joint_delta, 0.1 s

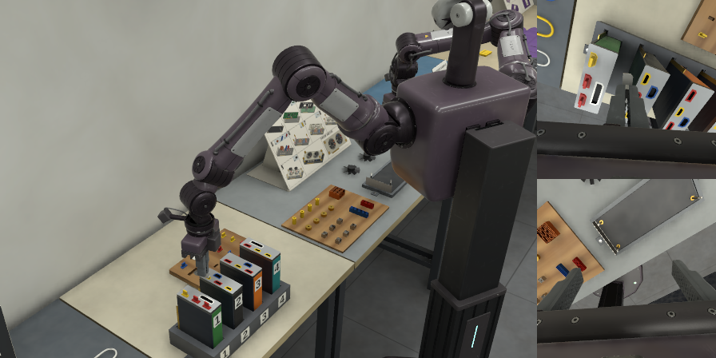R joints 112 36 -115 104 -74 14 156, 475 -158 239, 0 0 -100, 0 -100 0, 110. L joints 11 136 -87 101 -15 34 -52, 90 670 215, 0 0 -100, 70 -72 0, 3. Torso joints 846. Base. Camera -1051 1032 1221, 77 -36 -53, -42 -91 0

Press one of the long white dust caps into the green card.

R500499500499500500500500 L493490431480566509373497 B500500500
